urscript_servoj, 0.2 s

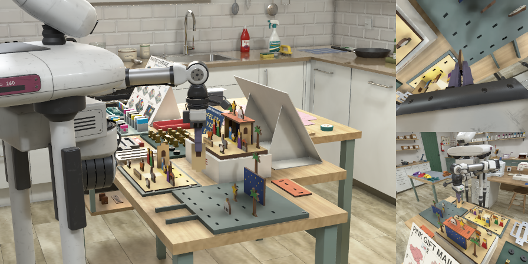R joints -77 112 78 111 65 93 0, 655 125 999, 0 -1 -100, -59 -80 0, 5. Torso joints 570. Base. Camera -355 -1253 1483, 57 78 -25, 81 -59 -1
servoj([-1.3430, 1.9465, 1.3598, 1.9347, 1.1404, 1.6190, -0.0079])
rq_move(243)
set_torso([0.570])
set_base([0.000, 0.000, 0.0000])

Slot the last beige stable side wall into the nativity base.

servoj([-1.4136, 1.9117, 1.3739, 1.8757, 1.1891, 1.6394, -0.1194])
rq_move(255)
set_torso([0.572])
set_base([0.000, 0.000, 0.0002])
